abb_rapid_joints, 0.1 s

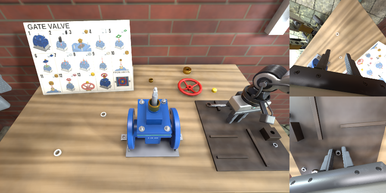R joints 91 65 -118 101 -95 64 -152, 408 -345 15, 0 0 -100, -16 99 0, 24. L joints 145 73 -122 130 -65 97 -7, 301 284 274, 0 0 -100, 87 50 0, 43. Torso joints 354. Base. Head 0 49. Camera 118 0 477, 66 0 -75, 0 -100 0
T_ROB_R: MoveAbsJ [90.9,65.1,-117.7,101.3,-95.4,63.9,-151.9], vmax, fine, tool0;
T_ROB_R: g_MoveTo 23.9;
T_ROB_L: MoveAbsJ [145.3,73.1,-122.4,129.5,-65.5,97.1,-6.6], vmax, fine, tool0;
T_ROB_L: g_MoveTo 42.7;
Set_torso [354.2];
Set_base [0.0,0.0,0.0];
Set_head [0.0,48.7];

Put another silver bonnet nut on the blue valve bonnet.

T_ROB_R: MoveAbsJ [90.9,65.0,-117.8,101.2,-95.4,63.7,-151.4], vmax, fine, tool0;
T_ROB_L: MoveAbsJ [145.3,73.1,-122.5,129.6,-65.5,97.1,-6.6], vmax, fine, tool0;
